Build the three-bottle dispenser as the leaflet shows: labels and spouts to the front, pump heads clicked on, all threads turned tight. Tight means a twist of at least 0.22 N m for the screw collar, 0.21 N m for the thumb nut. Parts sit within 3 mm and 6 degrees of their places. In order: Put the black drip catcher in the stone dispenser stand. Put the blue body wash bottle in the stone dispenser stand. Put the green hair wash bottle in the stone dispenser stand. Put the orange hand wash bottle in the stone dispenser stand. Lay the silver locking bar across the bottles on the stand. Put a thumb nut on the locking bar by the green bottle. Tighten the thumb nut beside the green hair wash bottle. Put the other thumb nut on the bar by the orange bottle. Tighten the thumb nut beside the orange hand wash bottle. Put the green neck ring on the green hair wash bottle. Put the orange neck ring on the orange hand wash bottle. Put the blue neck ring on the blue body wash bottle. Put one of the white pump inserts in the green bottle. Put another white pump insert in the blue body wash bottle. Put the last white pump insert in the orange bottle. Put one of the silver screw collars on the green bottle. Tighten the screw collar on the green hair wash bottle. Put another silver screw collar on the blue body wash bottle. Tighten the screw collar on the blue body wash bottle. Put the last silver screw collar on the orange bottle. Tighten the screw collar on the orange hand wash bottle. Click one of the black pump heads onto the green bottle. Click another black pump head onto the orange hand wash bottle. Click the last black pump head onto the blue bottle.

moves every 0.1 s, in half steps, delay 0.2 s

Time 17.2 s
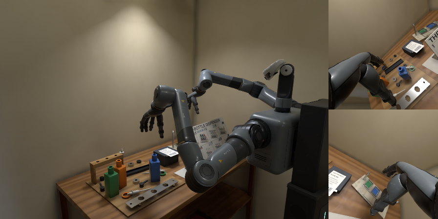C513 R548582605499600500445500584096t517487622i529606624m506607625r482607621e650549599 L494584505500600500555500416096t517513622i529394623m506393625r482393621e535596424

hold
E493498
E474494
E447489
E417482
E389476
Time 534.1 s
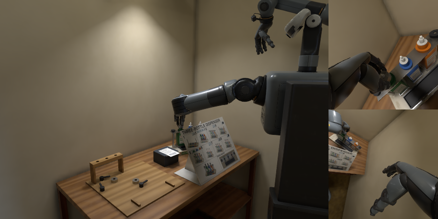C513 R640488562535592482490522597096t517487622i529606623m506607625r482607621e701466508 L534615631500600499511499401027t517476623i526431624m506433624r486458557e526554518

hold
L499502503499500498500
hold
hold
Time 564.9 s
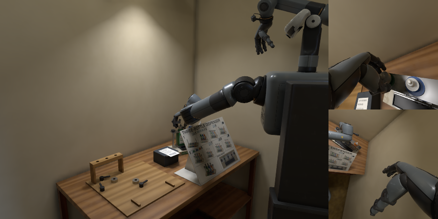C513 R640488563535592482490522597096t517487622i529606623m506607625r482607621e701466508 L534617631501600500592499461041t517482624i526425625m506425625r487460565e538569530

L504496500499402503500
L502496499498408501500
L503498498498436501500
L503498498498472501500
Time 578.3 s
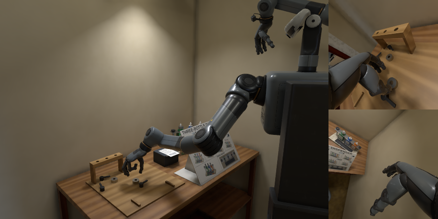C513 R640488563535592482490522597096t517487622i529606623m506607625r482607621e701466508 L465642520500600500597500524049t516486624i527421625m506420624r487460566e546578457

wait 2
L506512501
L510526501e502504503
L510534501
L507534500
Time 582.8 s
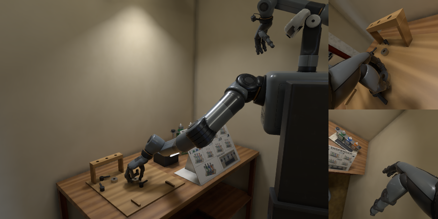C513 R640488563535592482490522597096t517487622i529606623m506607625r482607621e701466508 L467651521500600500597500524029t517474623i526429624m506429624r487458557e539569457

L515430557500524500500e510516501
L521446577500532500500
L525460591499536498500
L527468597500536500500
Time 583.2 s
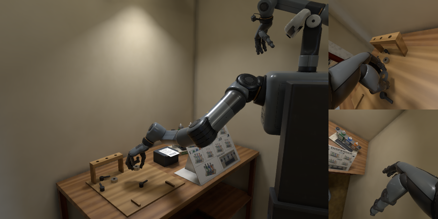C513 R640488563535592482490522597096t517487622i529606623m506607625r482607621e701466508 L469636528500600500599500513029t517474623i526429624m506429624r487458557e540568455

L530474598500536500500e473490536
L534474597500534500500e472488542
L537472598502532499500e474492545
L539472597502530499500e477494548
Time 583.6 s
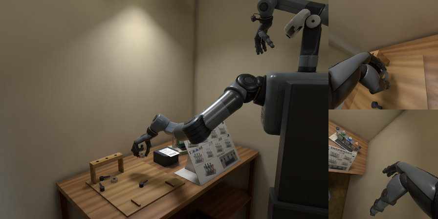C513 R640488563535592482490522597096t517487622i529606623m506607625r482607621e701466508 L475628548500600500599500485029t517474623i526429624m506429624r487458557e534567462

L542472594500526500500e479496552
L545472592500522500500e482498557
L550472592502518499500e484498560
L552470588502514499500e488498563
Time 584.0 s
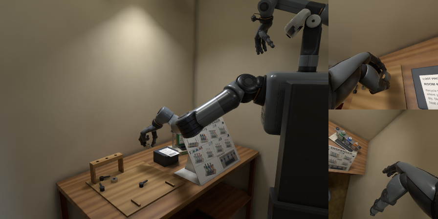C513 R640488563535592482490522597096t517487622i529606623m506607625r482607621e701466508 L484623569500600500593500464029t517474623i526429624m506429624r487458557e529565473

L557470585500508500500e491500568
L563470583500504500500e494502573
L565472579500500500500e500504574
L567472578502494499500e505504578
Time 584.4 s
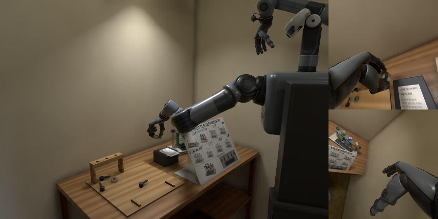C513 R640488563535592482490522597096t517487622i529606623m506607625r482607621e701466508 L495617589500600500589500454029t517474623i526429624m506429624r487458557e526565487

L572470575502490499500e511504583
L574472571500488500500e518504586
L579470571500484500500e524502592
L581470567500480500500e529498593
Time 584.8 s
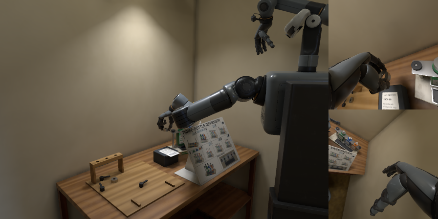C513 R640488563535592482490522597096t517487622i529606623m506607625r482607621e701466508 L510611606500600500590500457029t517474623i526429624m506429624r487458557e527566504

L583472563500476500500e539500594
L584474560500474500500e552504595
L587474561502472499500
L588474560503470501500
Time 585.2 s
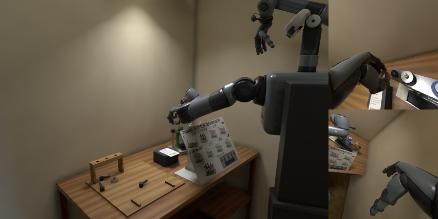C513 R640488563535592482490522597096t517487622i529606623m506607625r482607621e701466508 L528605621500600499596500471029t517474623i526429624m506429624r487458557e534566525

L585484555501472502500
L577498550500474500500
L548520531500484500500
L519534511
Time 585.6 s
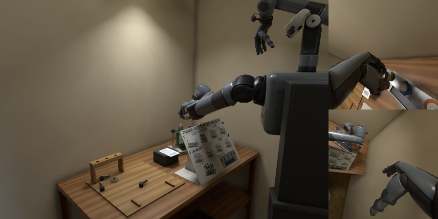C513 R640488563535592482490522597096t517487622i529606623m506607625r482607621e701466508 L546600634500600500600500493029t517474623i526429624m506429624r487458557e550567545

L503524501t500489498r500499499
hold
L499500498
hold
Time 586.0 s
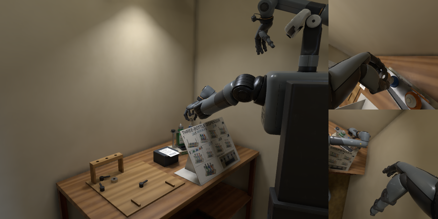C513 R641488563535592482490522597096t517487622i529606623m506607625r482607621e701466508 L553605638500600500600500501029t517474623i526429624m506429624r487458557e558568551

L503500501500498500500
hold
L500504500
L502510499
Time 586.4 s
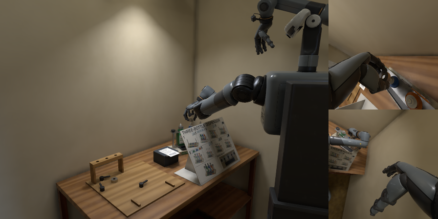C513 R640488563535592482490522597096t517487622i529606623m506607625r482607621e701466508 L553606638500600500600500501028t516474623i526429624m506429624r486457556e558568550

L502526499
L503544501
L501544502
L500526500
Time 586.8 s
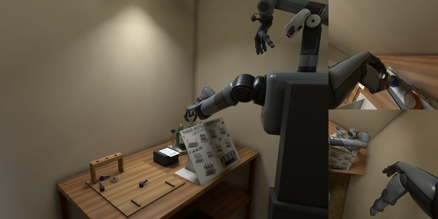C513 R640488563535592482490522597096t517487622i529606623m506607625r482607621e701466508 L553608638500600500600500502028t516474623i526429624m506429624r486457556e559569550

L499510498
L499510498
Lt503489497
L500510500
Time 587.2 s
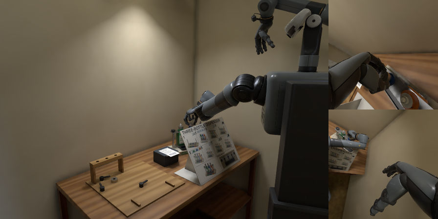C513 R641488563535592482490522597096t517487622i529606623m506607625r482607621e701466508 L553614638500600500600500502028t516474623i526430624m506429624r486457556e560570550

hold
hold
L500500500
L500492500
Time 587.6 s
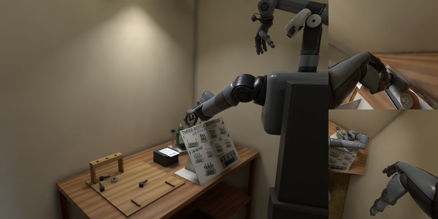C513 R641488563535592482490522597096t517487622i529606623m506607625r482607621e701466508 L553614638500600500600500502028t517474623i526430624m506430624r486457556e560570550

L500492500e493492500
hold
L499496498
hold
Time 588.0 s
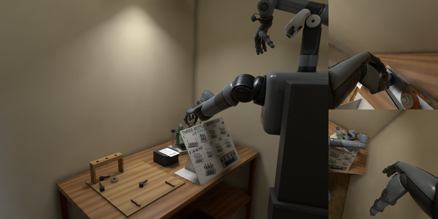C513 R640488563535592482490522597096t517487622i529606623m506607625r482607621e701466508 L553613638500600500600500502028t518474623i526429624m506429624r486457556e559570550

hold
hold
L499502498
L498504497t500490498i500506499
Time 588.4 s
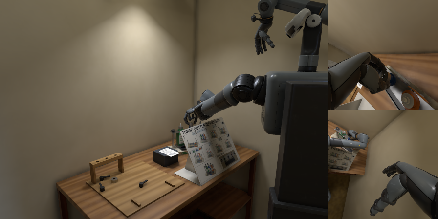C513 R640488563535592482490522597096t517487622i529606623m506607625r482607621e701466508 L553613638500600500600500502028t518474623i526429624m506429624r486457556e559569550

L499510498
L500514500
L500510500
L502504499m500505499
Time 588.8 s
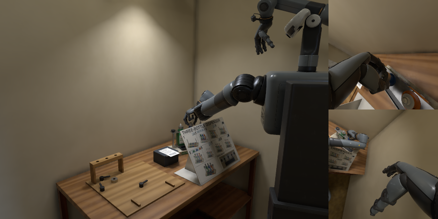C513 R640488563535592482490522597096t517487622i529606623m506607625r482607621e701466508 L553614638500600500600500502028t517474623i526429624m506429624r486457556e559570550

Lt502490498
hold
L502502499500506500500t502488497i500508498m500506498
L502502499500532500500t502485496i499509498m500507498
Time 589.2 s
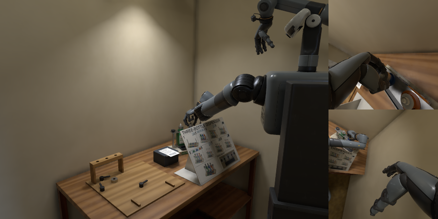C513 R640488563535592482490522597096t517487622i529606623m506607625r482607621e701466508 L553615638500600500600500502028t517474623i526429625m506429624r486457556e559570549

L500502500500558500500m500508498
L499502498500570500500
L499504498500572500500
L498504501500572500500e438478452
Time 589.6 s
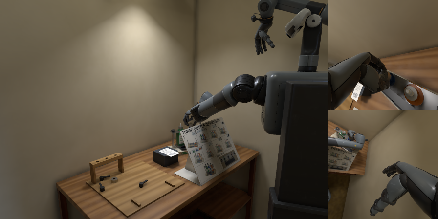C513 R640488563535592482490522597096t517487622i529606623m506607625r482607621e701466508 L553615637500600500596500473028t517473623i526429624m506429624r486457556e553571545

L498504501499572498500
L497504499499572498500
L496504500500572500500
L496504500500572500500
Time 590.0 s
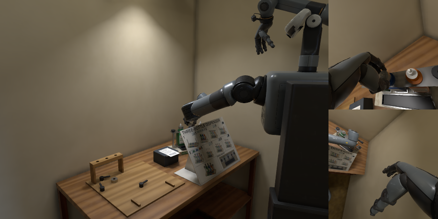C513 R640488563535592482490522597096t517487622i529606623m506607625r482607621e701466508 L553615637500600500568500426028t518474623i526429624m506430624r486457556e540567534

L496504500499572498500
L496504500499574498500
L496504500500574500500
L496506500500572500500
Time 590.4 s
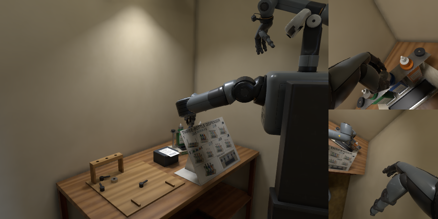C513 R641488563535592482490522597096t517487622i529606623m506607625r482607621e701466508 L553615637500600500519500402028t518474623i526430624m506430624r486457556e532560527

L496506500499566498500
L497504502499542498500
L498504501
Lt500484496m500506498
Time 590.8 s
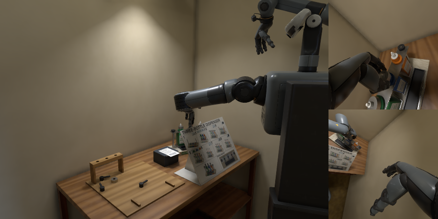C513 R641488563535592482490522597096t517487622i529606623m506607625r482607621e701466508 L552615637500600500470500405028t518474623i526430624m506430624r486457556e529553527

hold
Lt500488497i500506499m500505499
Lt500496500i500502500m500502500
Lt501501500i500499500m500499500
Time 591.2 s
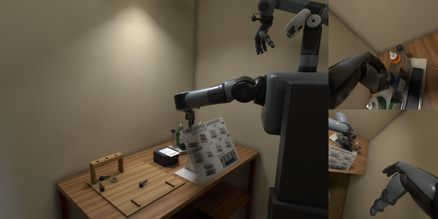C513 R640488563535592482490522597096t517487622i529606623m506607625r482607621e701466508 L552615637500600500467500406028t517474623i526430624m506430624r486457556e529552528

Lt501501500i500499500
L498504501498492501500t500502500i500498500m500498500
L498504501498462501500t500502500i500498500m500498500e503524491
L500500500501428502500t500503500i500497500m500497500
L501498502503408501500
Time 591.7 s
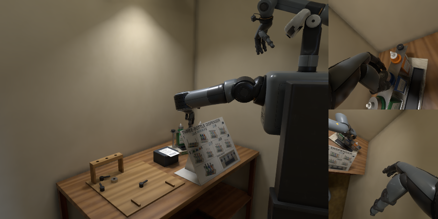C513 R640488563535592482490522597096t517487622i529606623m506607625r482607621e701466508 L552615637500600499473499404033t518477623i526427625m506428624r486457556e529552528

L502496503503400501500t500502500i500499500r500501502
L504496502503398501500t499502500m500499500r500502506
L504498502501398502500t499502500r500503507
L504498502501398502500t499502500r500501506
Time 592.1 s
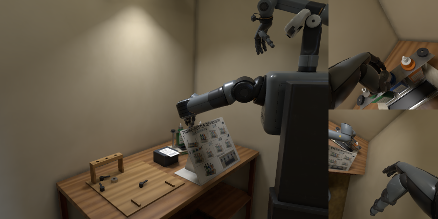C513 R640488563535592482490522597096t517487622i529606623m506607625r482607621e701466508 L552615637501600499540499408038t518479623i526425625m506426624r487458557e533562527

L504496502501398502500r500500504e572524568
L503496501499398503500r500500503
L503496501499398503500
L504498500499400503500e591490575
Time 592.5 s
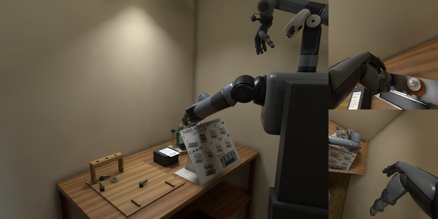C513 R640488563535592482490522597096t517487622i529606623m506607625r482607621e701466508 L552615638501600500593499462040t517481623i526425625m506425624r487460565e546570539

L504498500498406501500
L502496499498440501500
hold
hold
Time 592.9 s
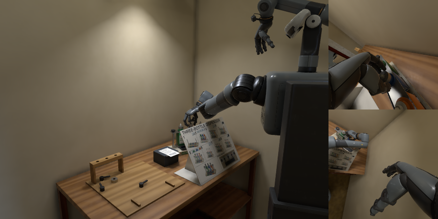C513 R641488563535592482490522597096t517487622i529606623m506607625r482607621e701466508 L552615638501600500595499532040t517481623i526425625m506425624r487460566e566569554

hold
hold
hold
Lt500495500i500505500m500505500
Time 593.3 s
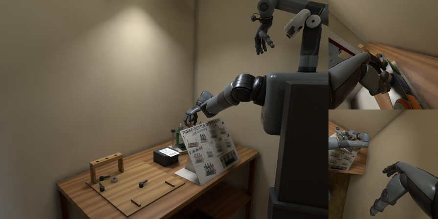C513 R640488563535592482490522597096t517487622i529606623m506607625r482607621e701466508 L552615637500600500594500535040t517481623i526425625m506425624r487460566e569567557

hold
Li500505500m500505500
Lt500497500i500502500m500505500
Lt500502500i500499500m500505500
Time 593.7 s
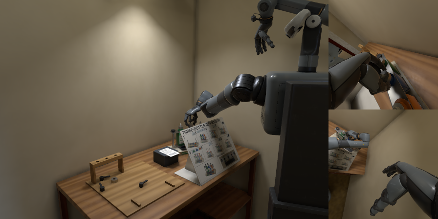C513 R640488563535592482490522597096t517487622i529606623m506607625r482607621e701466508 L552615638500600500594500535032t517477623i526428625m506429624r487460566e569567557

L502500499t500501500i500501500m500501500
Lt500493499i500505499m500502499r500500499
Lt501487498i499507499m500505498r500500497
L501500502500518500500t501490498
L499500503500556500500t501489498i499507499r500500497
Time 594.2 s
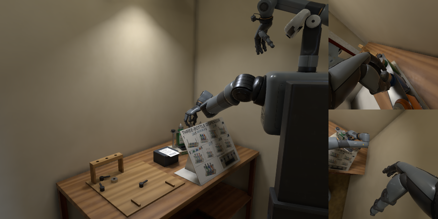C513 R640488563535592482490522597096t517487622i529606623m506607625r482607621e701466508 L552615638500600500594500535030t517477623i526430625m506432625r487460566e568567556

L498500501502586499500t501489497i499508498m500506497r500500497
L498500501502600499500t501487497m500507497r500500497e404504429
L498502501500604500500t502485496i499509498m500508497r500500497
L499502503497604499500t502483496r500500497
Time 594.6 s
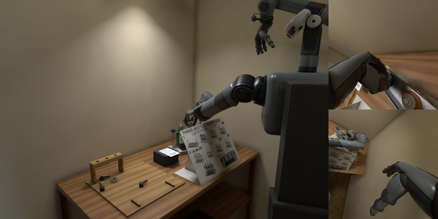C513 R641488563535592482490522597096t517487622i529606623m506607625r482607621e701466508 L552615638500600500599500489028t517476623i526431625m506432624r487460562e558571549

L499502503499604498500
L499502503499604498500r500499498e430456440
L498502501500606500500
L498502501499602498500
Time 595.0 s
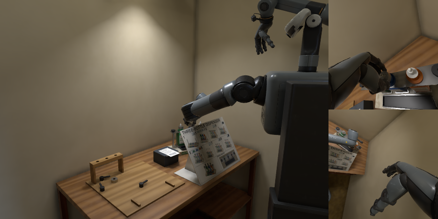C513 R640488563535592482490522597096t517487622i529606623m506607625r482607621e701466508 L552615637500600499562499421027t517476623i526431625m506433624r487460558e540567534

L498502501499598498500m500506498r500499499
L498504501501590497500
L500502500501570497500e493462512
L500502500499536498500
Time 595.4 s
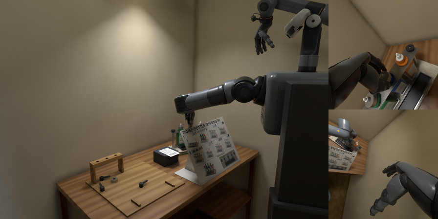C513 R640488563535592482490522597096t517487622i529606623m506607625r482607621e701466508 L553615637499600499490499400027t517476623i526431625m506433624r487458557e530556527

L499502503500510500500
hold
L500502500
hold
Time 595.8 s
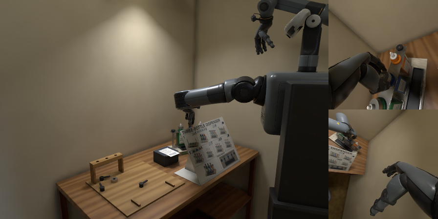C513 R640488563535592482490522597096t517487622i529606623m506607625r482607621e701466508 L552615637500600500467500406027t517476623i526431625m506433624r487458557e529551529

hold
Lt501490498i500505499m500504499r500499500
Lt500498500i500501500m500501500r500499500
L500502500500498500500t500501500i500499500m500499500r500501500
L500502500500492500500t500501500i500498500m500498500r500501500
L500502500500464500500t500502500i500498500m500498500e502526489
L498502501500432500500t500502500i500498500m500497500
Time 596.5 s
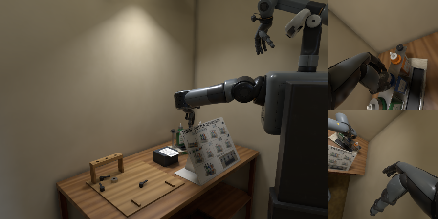C513 R640488563535592482490522597096t517487622i529606623m506607625r482607621e701466508 L553615637500600500467500405030t517477624i526430625m506432624r486458557e529551528

L500500500500410500500t500504500i500496500m500495500r500501503
L503498501503402501500t500503500m500495500r500501505
L504496502503398501500r500502506
L502496503501396502500r500501506
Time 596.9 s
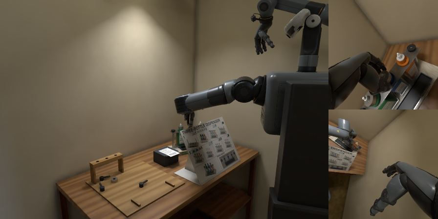C513 R640488563535592482490522597096t517487622i529606623m506607625r482607621e701466508 L552616637500600499511499401036t517480623i526427625m506428624r487459557e531557527

L501498502501396502500r500500505
L503498501501396502500e572526568
L504498500499396503500
L502496499499396503500
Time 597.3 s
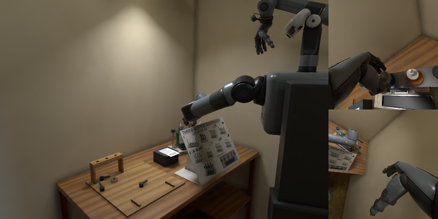C513 R640488563535592482490522597096t517487622i529606623m506607625r482607621e701466508 L552615638501600500578499437041t517482623i526425625m506425624r487460565e542568535

L503496498499398503500e594492575
L503496498499408503500
L503496498498440501500
L503498498498478501500
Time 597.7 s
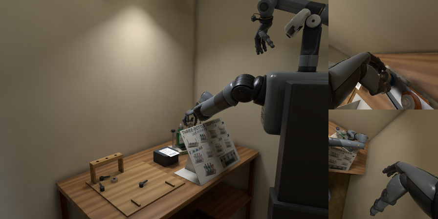C513 R640488563535592482490522597096t517487622i529606623m506607625r482607621e701466508 L552615638501600501600499510041t517482623i526425625m506425624r487460566e560569551

hold
hold
hold
L500500500
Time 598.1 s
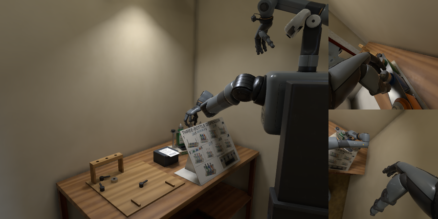C513 R641488563535592482490522597096t517487622i529606623m506607625r482607621e701466508 L553615638500600500593500536041t517482623i526425625m506425624r487460566e568567557

Lt500495500i499506500m500505500
hold
Lt500495500i499506500m500505500
Lt500496500i500501500m500505500
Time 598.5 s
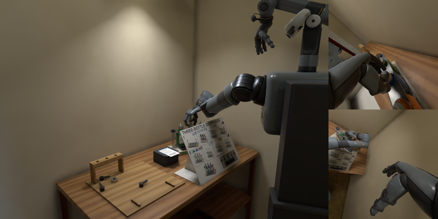C513 R640488563535592482490522597096t517487622i529606623m506607625r482607621e701466508 L552615638500600500594500535039t517481623i526426625m506426624r487460566e568567557

Lt500501500m500505500
Lm500502500
Lt501493499i500506499m500502499
Lt501487497i499509498m500505498r500500497
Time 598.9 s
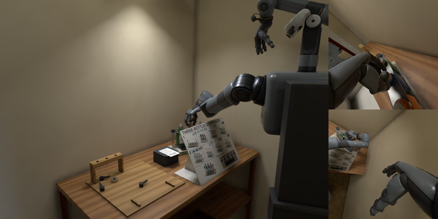C513 R640488563535592482490522597096t517487622i529606623m506607625r482607621e701466508 L552615637500600500594500535032t517478624i526429625m506432625r487460566e568567557

L501500502500518500500t501488498i499508498
L499500503500558500500t501488497m500506498r500500497
L498500501500588500500t501487497i499509498r500500497
L498500501499598498500t502486497m500507498r500500497e405502430
L498502504499602498500t502484496i499510498m500508497r500500497
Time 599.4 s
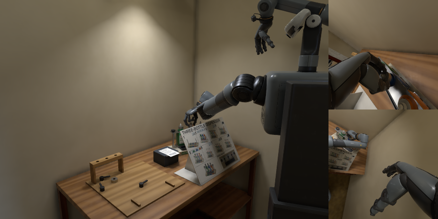C513 R641488563535592482490522597096t517487622i529606623m506607625r482607621e701466508 L552615638499600500600501507028t516476623i526430625m506432624r487460563e563569552

L499502503499604498500t502483496r500500497
L499502503501604497500t502482496e421464432
L499502503501604497500r500499498
L499502503499604498500
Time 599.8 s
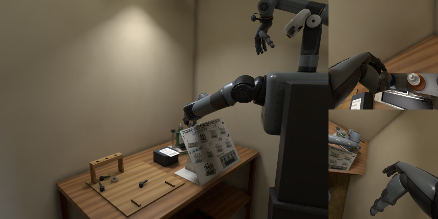C513 R640488563535592482490522597096t517487622i529606623m506607625r482607621e701466508 L552615637499600499575500434028t516476623i525431625m506433624r487460559e543568537

L499504503499602498500
L500502500499598498500r500499499
L500504500499588498500
L500504500499568498500e494458513
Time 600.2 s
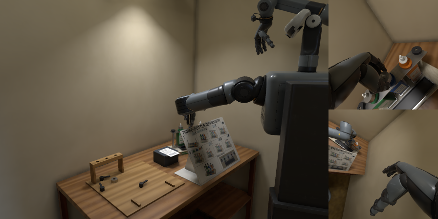C513 R640488563535592482490522597096t517487622i529606623m506607625r482607621e701466508 L553615637499600499507499400028t516477623i525432625m506433624r487459557e531557528

L500502500499536498500
hold
hold
L500502500500498500500t502484496i499508498m500505498r500499500
